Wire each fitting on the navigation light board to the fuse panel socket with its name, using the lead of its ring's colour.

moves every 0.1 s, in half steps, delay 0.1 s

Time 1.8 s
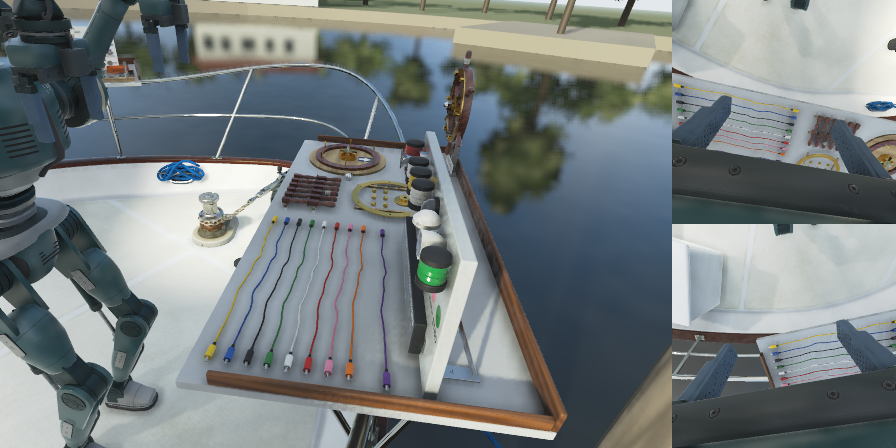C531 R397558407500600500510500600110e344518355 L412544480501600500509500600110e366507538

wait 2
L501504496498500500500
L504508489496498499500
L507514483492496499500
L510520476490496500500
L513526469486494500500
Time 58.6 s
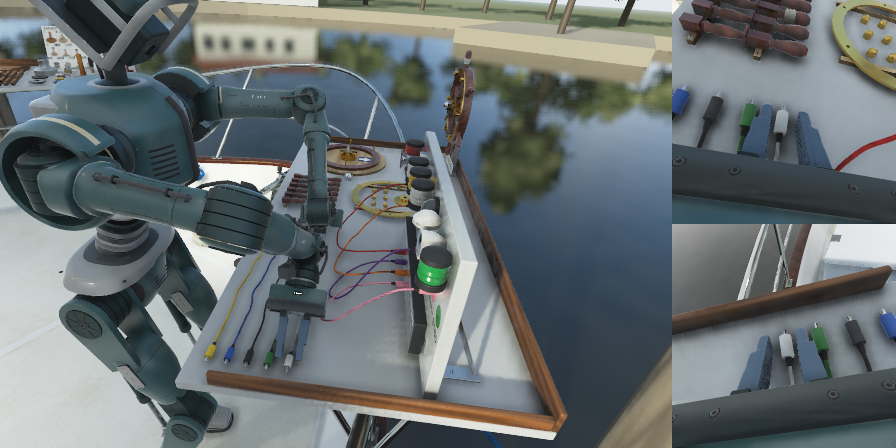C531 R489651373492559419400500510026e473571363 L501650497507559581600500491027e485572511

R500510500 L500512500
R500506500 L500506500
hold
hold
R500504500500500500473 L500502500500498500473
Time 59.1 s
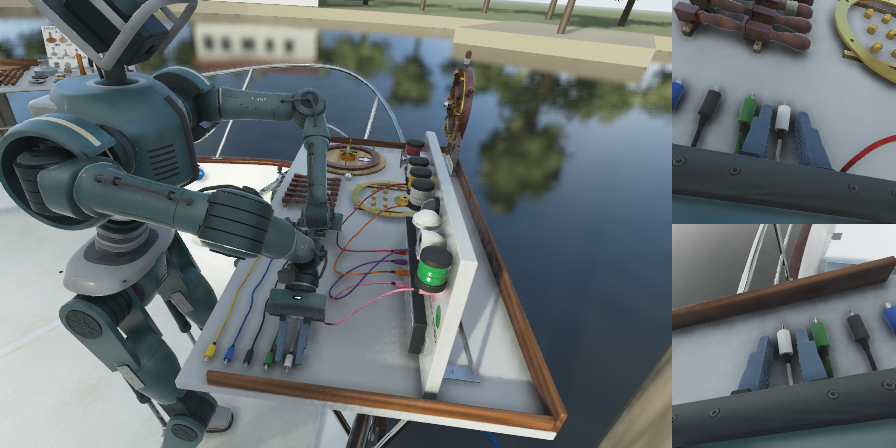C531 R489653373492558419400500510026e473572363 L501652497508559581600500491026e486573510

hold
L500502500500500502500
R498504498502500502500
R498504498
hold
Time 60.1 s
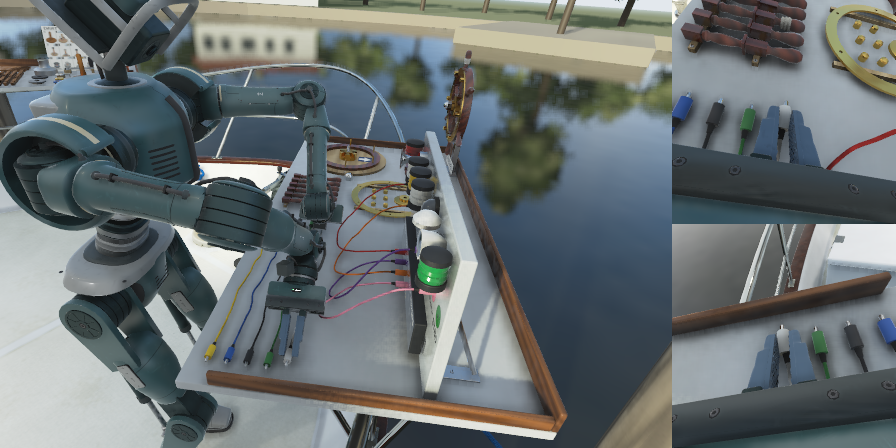C531 R488645373498559419400501502012e472566361 L502640496513559580599499484012e485563513

R505458510500454500500 L517402466500546500500
R512468517500448500500 L526418455500552500500
R514476525500446500500 L527432447502554500500
R515482535500444500500 L528442437502556500500
R516486541500444500500 L527452429500556500500
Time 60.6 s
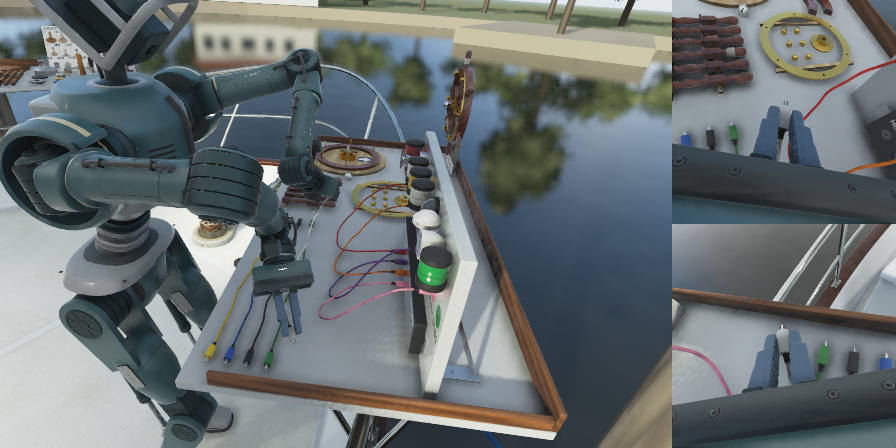C531 R491637378535559427410501457012e470556361 L508618484548558566581500441013e481546512

R519488546500446500500 L527458423500554500500
R519490554500446500500e500474522 L526462417500554500500e488464483
R520492562500444500500e500474524 L527466409500556500500e488468483
R520494566502444500500e500482516 L525468405498556500500e489472485
R521498568502446500500e500502496 L525472401498556500500
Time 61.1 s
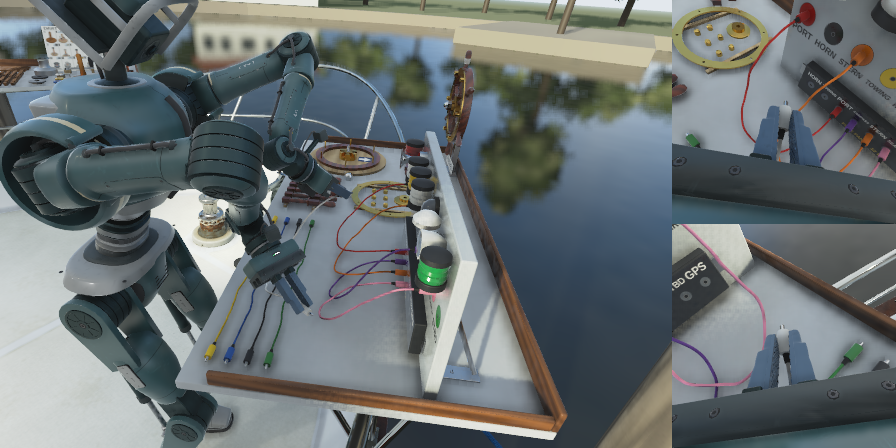C531 R496634393566559454442500418012e470550366 L515608462573558535542500409013e478538507

R521498572500446500500e500520482 L526474397500556500500
R525500574500446500500e499528472 L530480395500556498500
R532502577502444500500e497530466 L534484390498556498500
R554508561502454500500e492542455 L545498407498544500500
R587516526500474500500e489548453 L563518446500524500500
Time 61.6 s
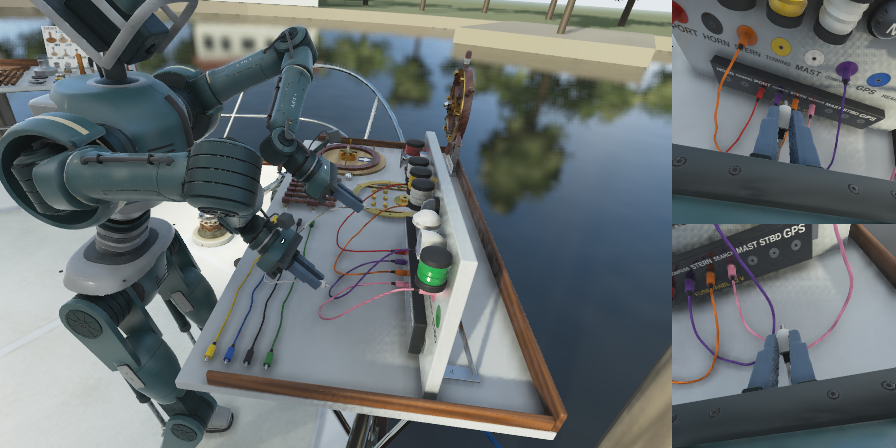C531 R504635412580559489487501401012e470557359 L523603435581558497495501400013e478537503

R614522499500490500500e493536471 L578534474500510500500
R625524488e496538482 L581540490
R609520488e499538490 L568536497
R581514486 L550526499
R547508491 L530516499
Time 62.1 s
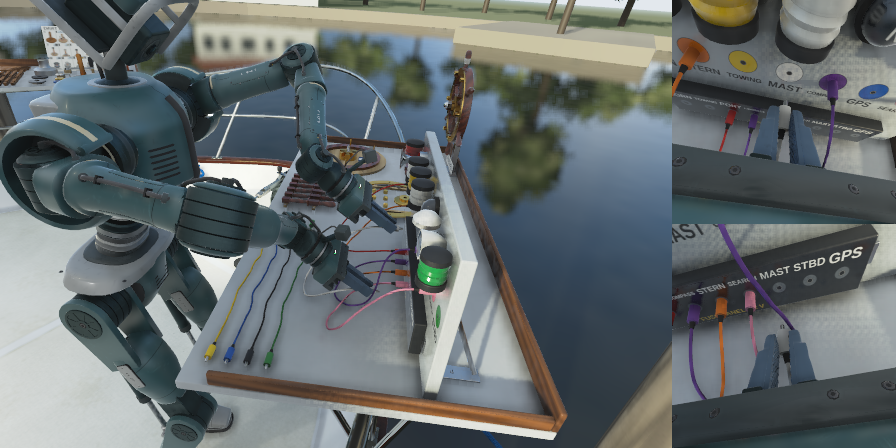C531 R532640412580559493491500400012e469566354 L542611430581558493491501400013e482545500

R520504496
hold
hold
hold
hold
R514500497 L512500499
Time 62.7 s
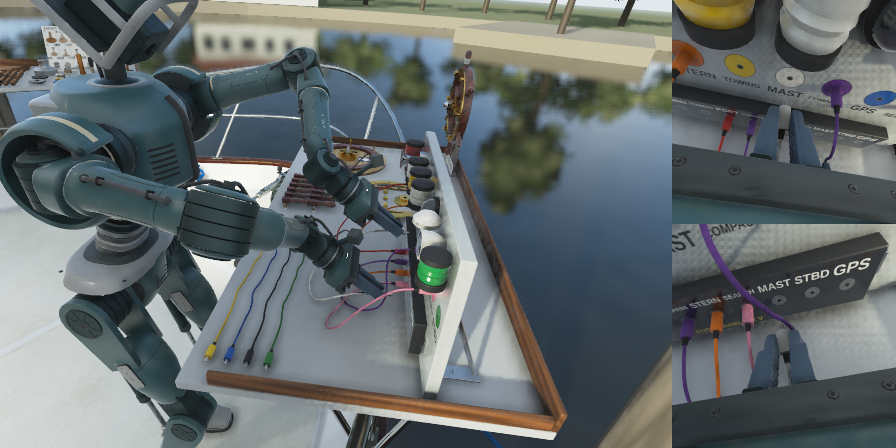C531 R534640411580559493491501400012e470567355 L543612430581558493491501400013e482546499

R526500496 L524500498498500500500
R532502497 L530500497
R532502497 L530500497
R528500497 L526498496
R522498498 L522500496
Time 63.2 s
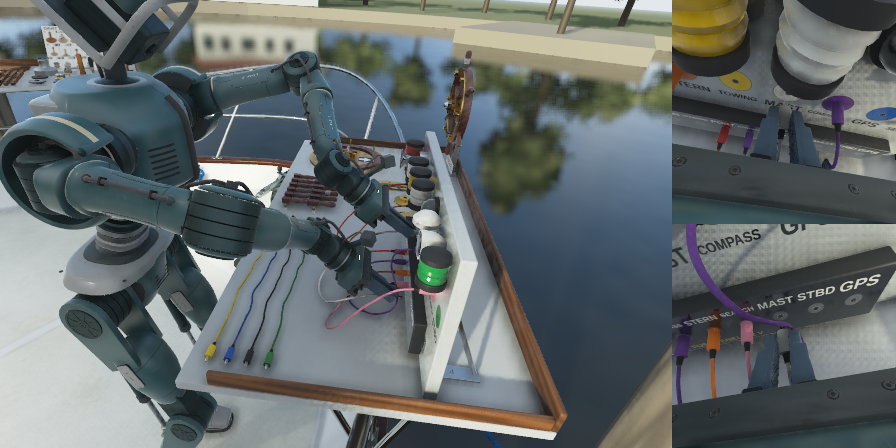C531 R542640410580559493491501400012e470567356 L550612430581558492491500400013e483549498

R522500498 L522500498
R524500498 L522500498
R524500496 L524500498
R530500495500500498500 L528500497
R534500495 L532500497
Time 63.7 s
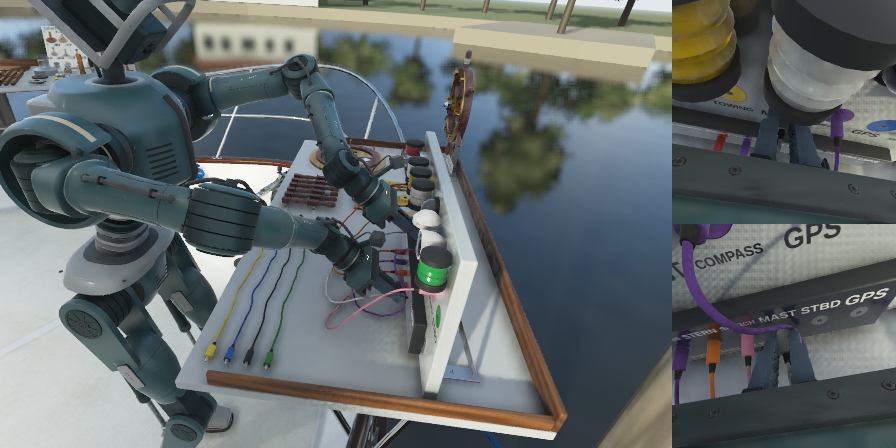C531 R544640410580560493491501400012e471568358 L553612429580559493491500400013e483551497

R538500494 L534500497
R532500495
R530500495
R520500498 L520500500
R510500499 L508500501
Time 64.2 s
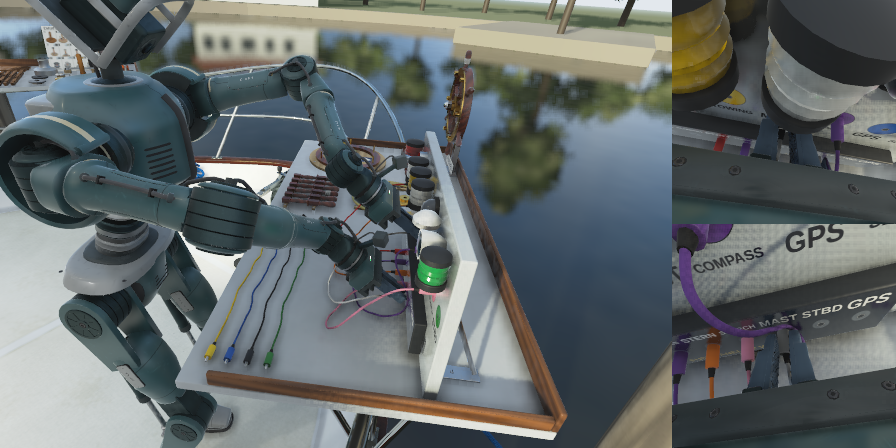C531 R545640410580560493491501400012e471568358 L554612429580559493491500400012e483551497

R502500500 L502500502
R498500500 L498500500
L498500500
hold
hold
hold
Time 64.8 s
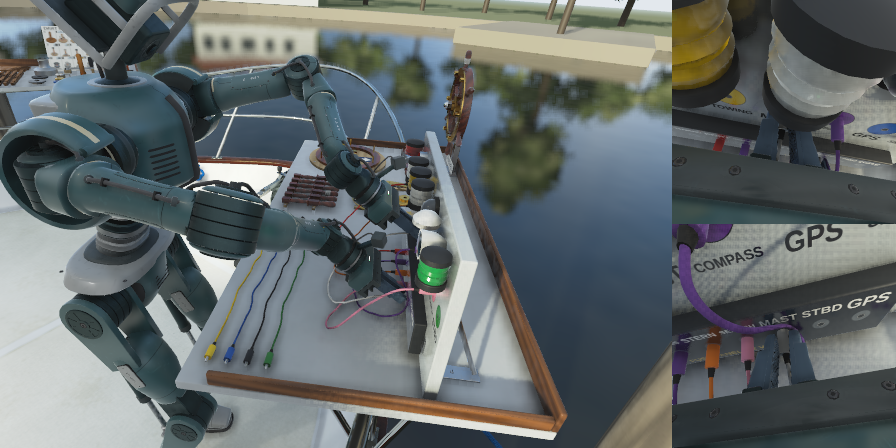C531 R545640410581559493491501400012e471568357 L554612429581558492491500400012e483550498

R498500500
R496500500
R494500501
hold
hold
R494500501500500500514 L496500502500500502515
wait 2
L500498500
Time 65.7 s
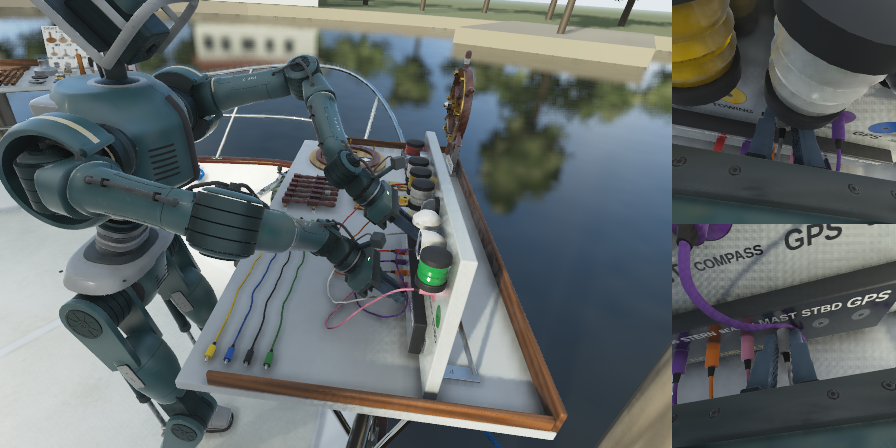C531 R545640410581558493491501400022e471568357 L553612429581559492491500400027e483550498

hold
hold
R488498501 L492496501
R468494503 L476492502
R436490506e493482487 L452484505
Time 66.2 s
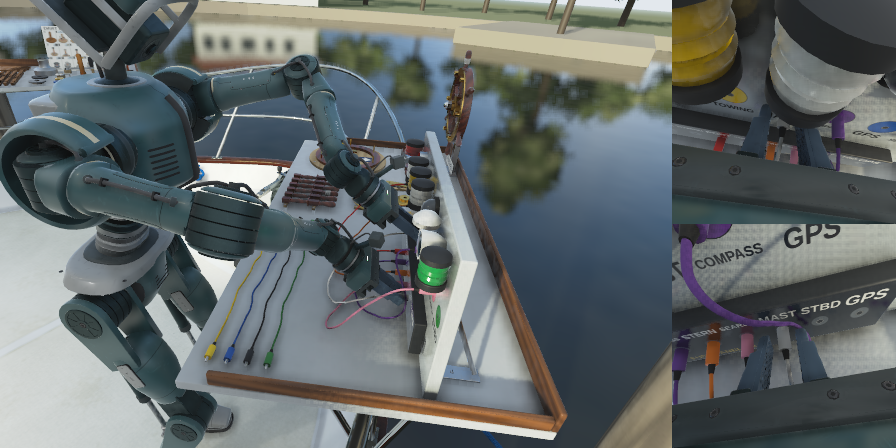C531 R543640410581558493491501400026e470568356 L552612430581559492491500400027e483549499

R401486512e491482485 L426476507e487462515
R375482516 L410472509
R369480515 L404470509
R376484506500506500500 L410476521500494500500
R393484490500516502500 L417482538500484500500
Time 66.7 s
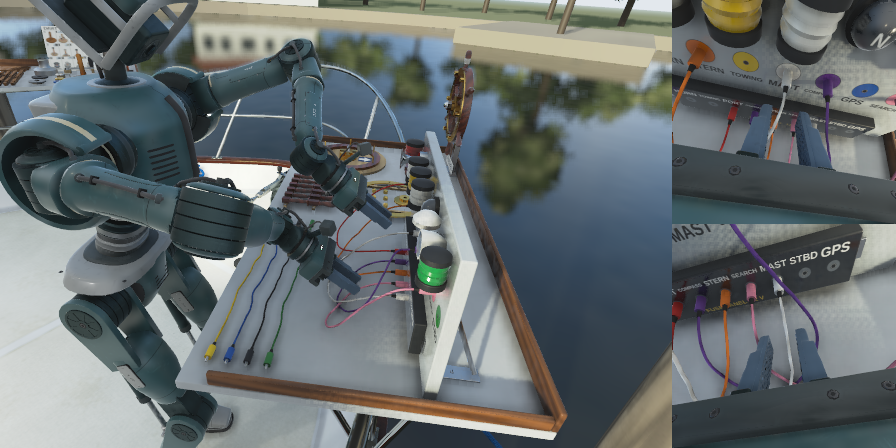C531 R514636413581558493491501400026e468565352 L531605431581558492491500400027e479539503

R416486466498530502500 L432494565502470500500
R446492441498546500500 L452506591502456500500e493486509
R465496427500556500500e500516500 L466518606500446502500e497496510
R471496424500558500500 L470522611500440502500e501504512
R473496426498558500500 L468526610502440502500
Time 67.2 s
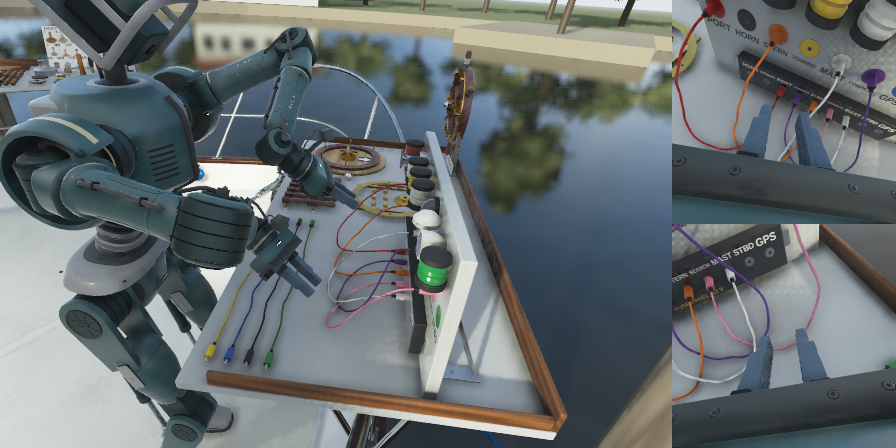C531 R497633400573559465457501410026e468569351 L516606452579558520525499403027e478537507

R471500430498558500500e498508496 L466528606502440500500e505510508
R470500437500558500500e503490506 L465530598500440500500e509524513
R469500445500558500500e505478512 L463532592500440502500e512532517
R469502453498556502500e505478514 L460538586500440502500e511532515
R468504457498556502500e505478514 L455540579502442502500e506514499
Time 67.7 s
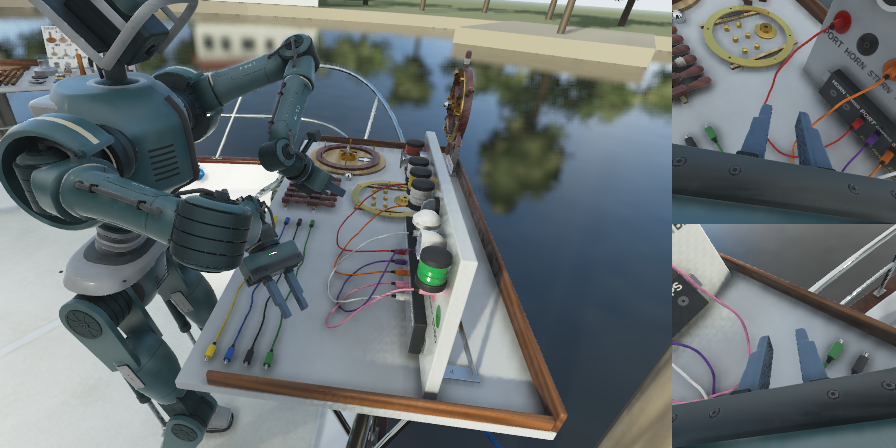C531 R489633383546559433417501444026e468567353 L507614478557559557571500430027e480543511

R467506465500556500500e506480516 L454544569502442500500e508520497
R465510473500558500500e506480520 L453550559500442500500e511532505
R466518483500556500500e508484521 L451566553500442502500
R469526491500554500500e511490529 L452580543500446502500
R476530496500544500500e510498525 L461582530502456500500
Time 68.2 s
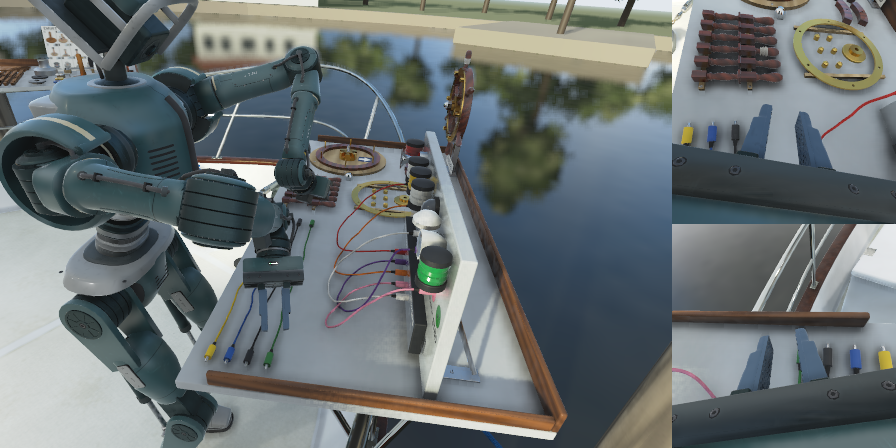C531 R481636375507559419400500492026e470562358 L494628494520559578597500475027e483553512

R486528499500526500500 L477570514500474500500
R494520501 L490546503
R498508500 L498520500
R500502500 L500504500500500500500
hold
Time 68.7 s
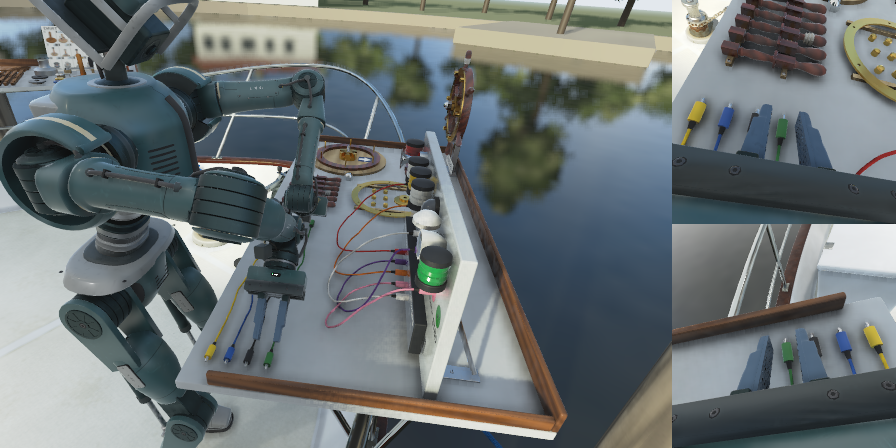C531 R478641375493559419400501508026e471564360 L490641497507559581600500491027e485561511

hold
hold
hold
R502500500
hold
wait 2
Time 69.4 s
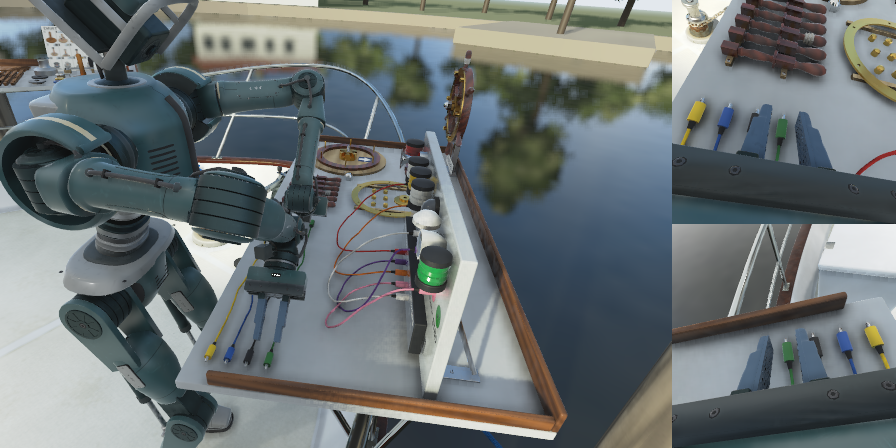C531 R479641375494559419400500508026e471564360 L490641497507559581600500491027e485561511

R502516496500502500500 L502518504500502500500
R503534492 L507534505
R503542492500502502500 L507540505500504500500
R503538494 L506538503
R500530496 L502532502
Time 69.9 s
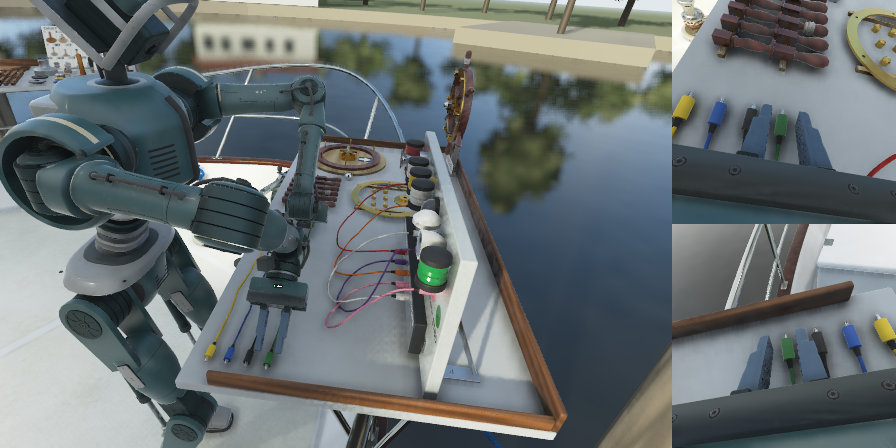C531 R479649374492559419400500510026e472569360 L491648498509559580599500489027e485566510

R500524500 L500524500
R500518500 L500518500
R500512500 L500512500
hold
R500504500
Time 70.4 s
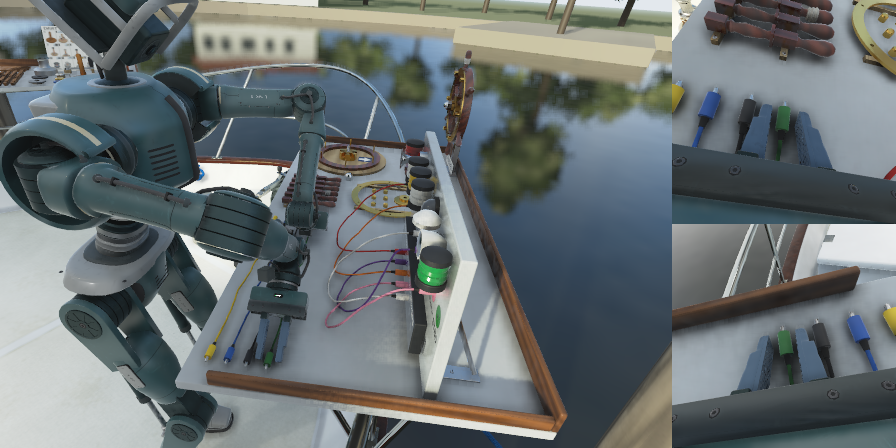C531 R479653373492558419400500510026e472572361 L492652498509558581599499489027e486569509

hold
hold
R500504500502500500474 L500504500498500502472
hold
hold
L494502501500500502500
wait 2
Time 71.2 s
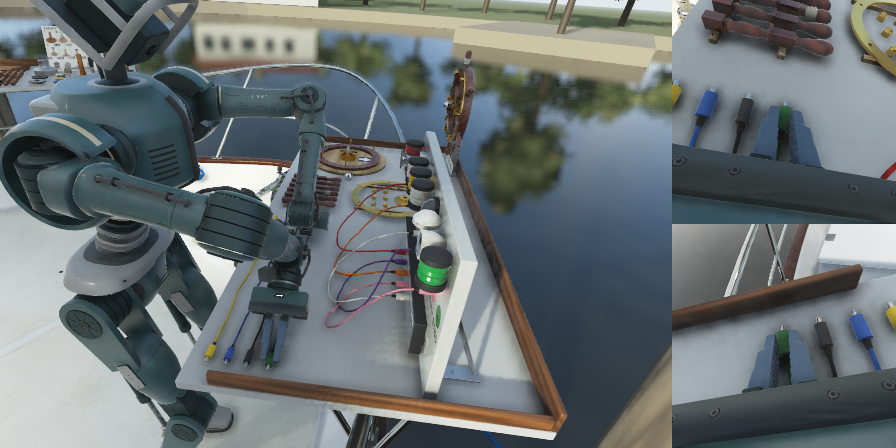C531 R480653374493559419400501510012e472572361 L492652498509558581599499489012e486569509

R496492498 L500494500
R496470498500500502500 L500478500500500500500
R505438493498494500500 L505460493500506498500
R517408484500482500500e483426473 L508452481500516496500
R528398473500470500500e475412468 L512456463500530496500
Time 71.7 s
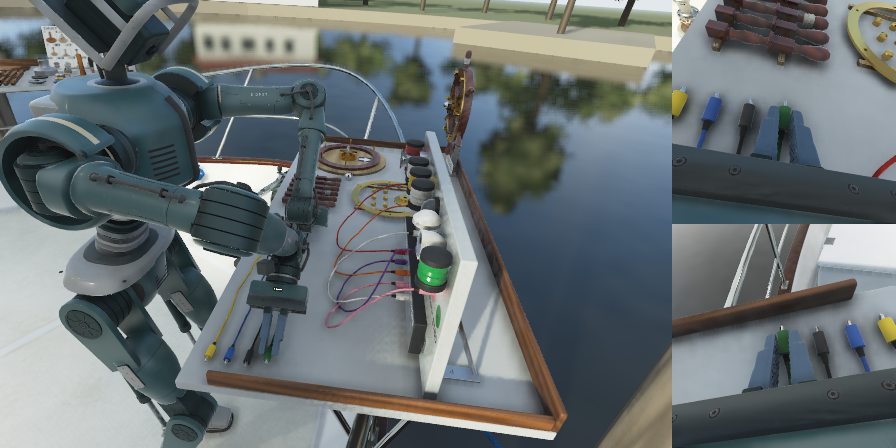C531 R480644373495559419400500506012e470563357 L492647497512559580599499486012e485564510

R535406467500458500500e464414461 L519462442500542496500
R541418466498450500500 L523468425500550496500e497466444
R545432470500448500500 L522476416497552494500
R546444478500448500500 L519482406495552494500
R547450485500446500500 L516484398495552494500
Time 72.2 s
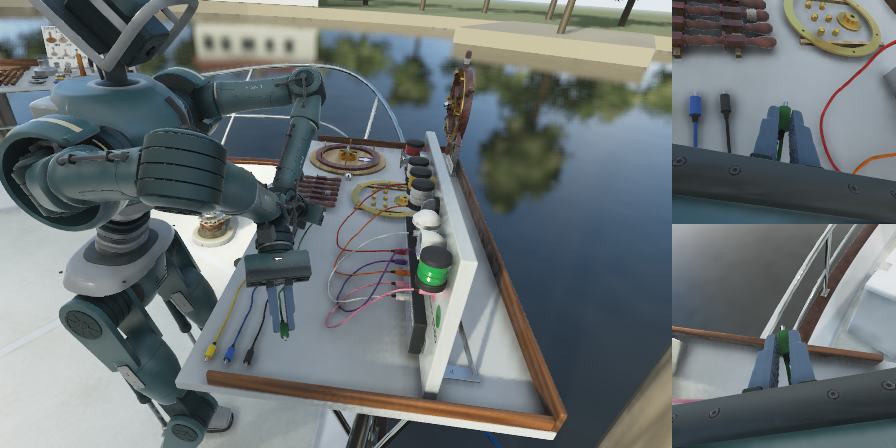C531 R490621364528559424406500465012e459544346 L497638480545558568585495448012e485556496

R546456494500446500500 L514486392496552496500
R544462498500448498500e446496439 L511490388496552496500
R541468504500450498500e447524433 L511492384496550496500
R539472508500450500500e443536431 L509494381494550497500
R539474512500450500500e442540437 L507494381494548497500
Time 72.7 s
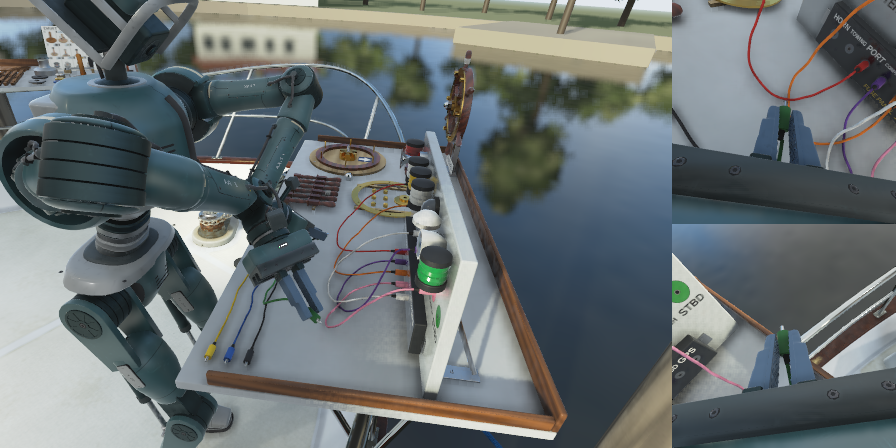C531 R502611364560559446433500426012e444544330 L501635450573558538552490415012e482554481

R538474514500452500500e442544443 L502494379494548499500e490506463
R536478517500452500500e447546451 L502496379494548499500e496522478
R536482519500454500500e450534463 L502498379494546499500e507542489
R538484520500454498500 L505500381494546499500e508552497
R540488522500454498500 L509502383494544499500e503544492
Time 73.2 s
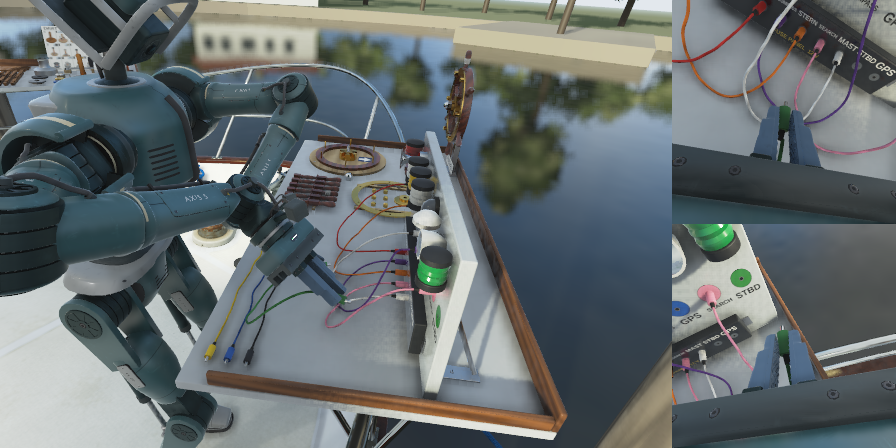C531 R512605368577559476470500405012e431553318 L502634418582558501511486402012e481561475

R550502515500464500500 L535506404494536499500e504542500
R565522504500482502500 L577514442e507538511
R574534497 L612524477498506502500
R576536495 L626526490
R564530492 L608522496500500500500
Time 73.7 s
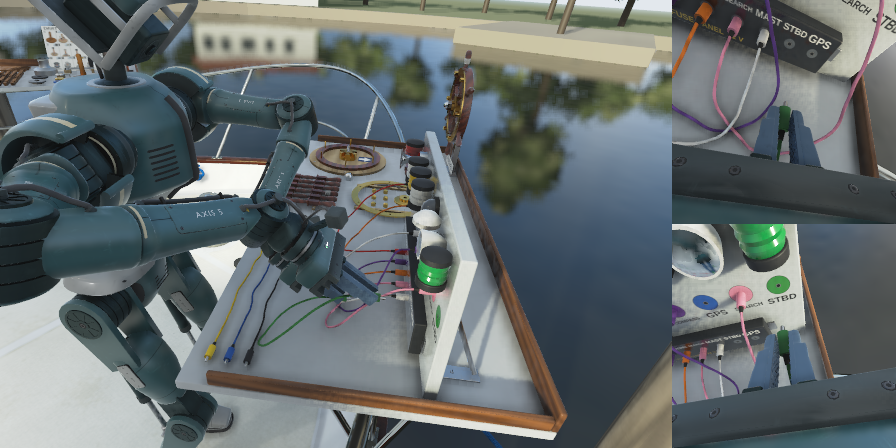C531 R528609371580559492491500400012e437554321 L520637400580557482491483402012e482570476

R546522494 L578516497
R526512498 L544510500
R510504499
L504502504
hold
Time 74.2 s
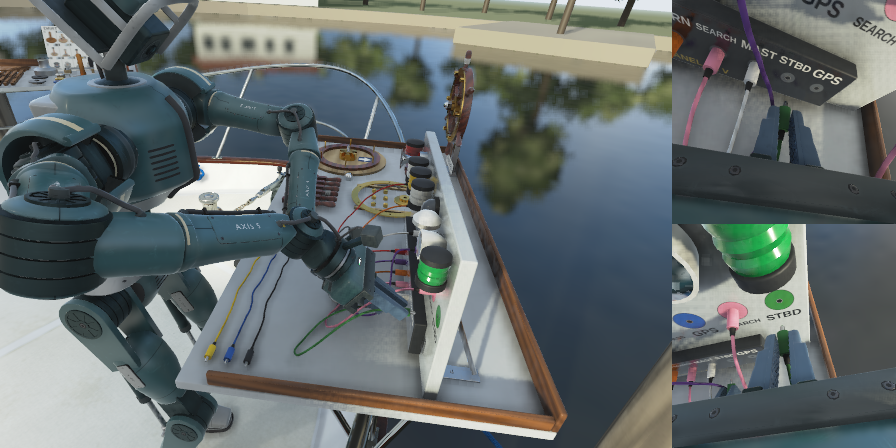C531 R537613370580559493491500400012e442556324 L534639399580557482490483402012e482573475

R500500500
hold
R502500500 L502500500
R512500499502500498500 L514502499
R526502496 L524502498
R532502497 L532502499
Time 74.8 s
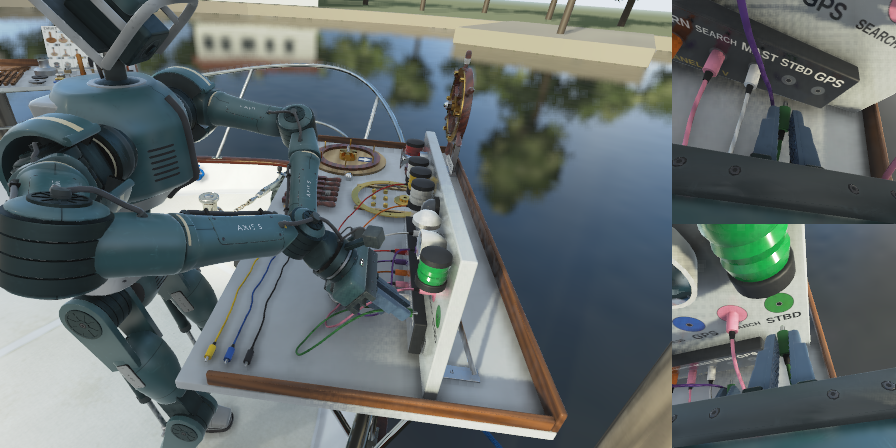C531 R539613369581558493490501400012e443556324 L537640399580557483491483402012e482574475

R532500497 L532500497
R526498498 L526498498e500518500
R524498498 L522498498e500522504
R522500496 L524500500
R522500498 L524500498
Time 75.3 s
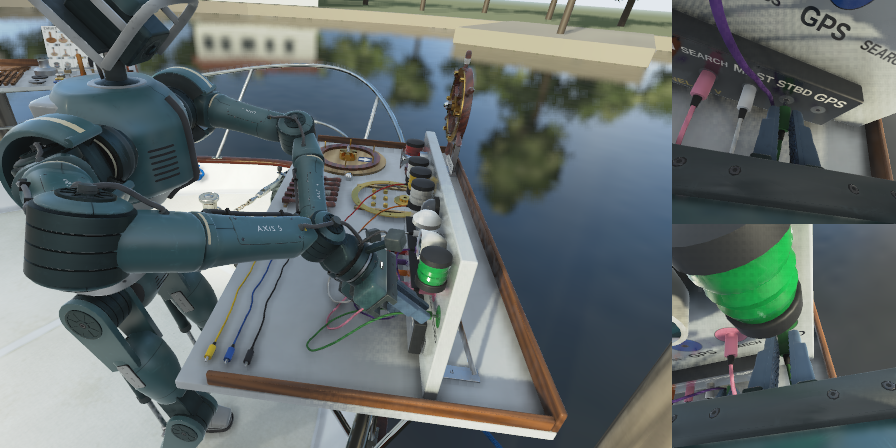C531 R546613369581558493490501400012e447556327 L544639399580557482491483402013e481578475

R524500498 L524502498
R528500497 L528502497
R532500497 L532502497
R532500497500498496500 L532502497
R532500497
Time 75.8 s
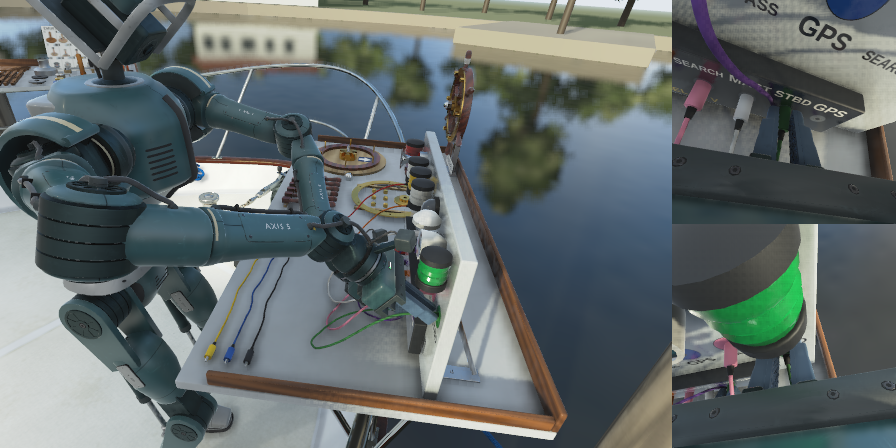C531 R548613368580560493491501400012e448556329 L545639398579558483491483402013e481579473

R528500497
R518500498 L520500498
R508500499 L510500501
R502500500 L504500502
R498500500e496494498 L498500502
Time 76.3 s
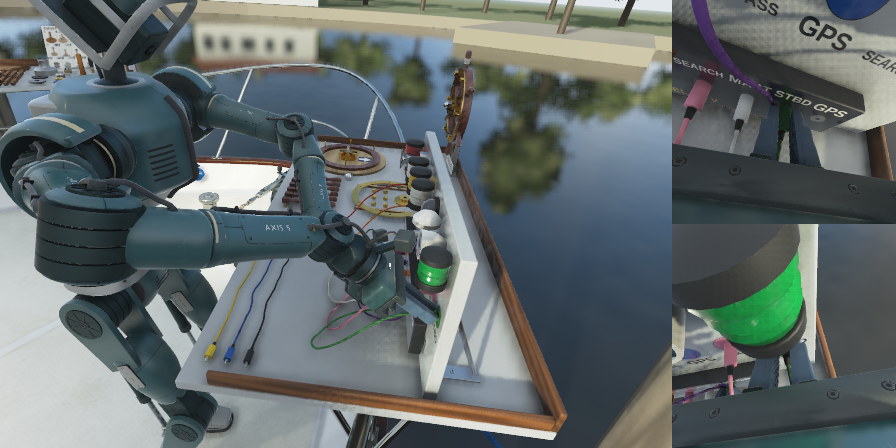C531 R548613368581559493491501400012e448556328 L545640398580558482491483402013e481579474

R498500500e498494500
hold
hold
R498500500500500500515 L498500502500500500514
hold
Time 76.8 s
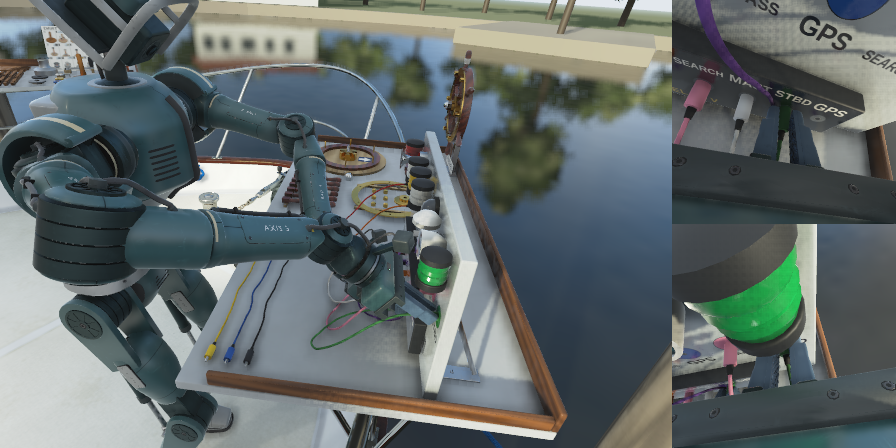C531 R548613368581558493491501400012e447555328 L545640398580557482490483402014e481579475

hold
hold
R500500500
hold
R492498501 L490498501
